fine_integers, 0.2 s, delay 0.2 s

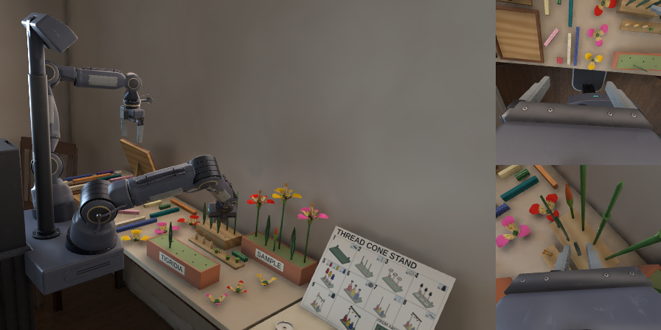R 639 -121 108, 37 56 -74, 84 -55 0, 30. L 404 189 425, 0 0 -100, 0 -100 0, 110. Base. Camera -552 -1445 925, 68 67 -30, 72 -69 8
63887,-12121,10847,-23348,-12615,-8946,3018,40429,18850,42487,-31415,0,33,11000,0,0,0

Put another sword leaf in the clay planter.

63981,-11914,10564,-23357,-12520,-9031,3017,40406,18841,42495,-31418,0,16,11000,5,-6,-1
